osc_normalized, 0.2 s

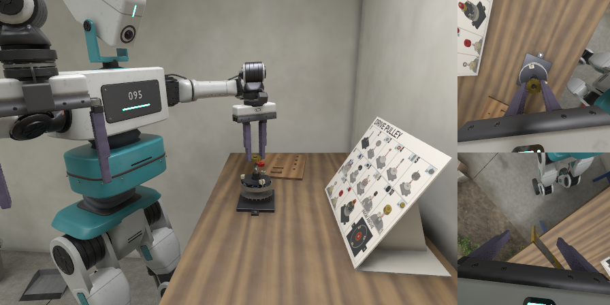R 320 -340 1101, 0 0 -100, 44 90 0, 128. L 397 235 983, 0 0 -100, -65 -76 0, 37. Camera 765 -570 1273, -48 83 -30, 87 49 -5

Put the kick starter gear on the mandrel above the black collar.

[0.000, 0.000, 0.000, 0.000, 0.000, 0.000, -1.00, 0.001, -0.002, -0.057, 0.000, 0.000, 0.000, 0.60]
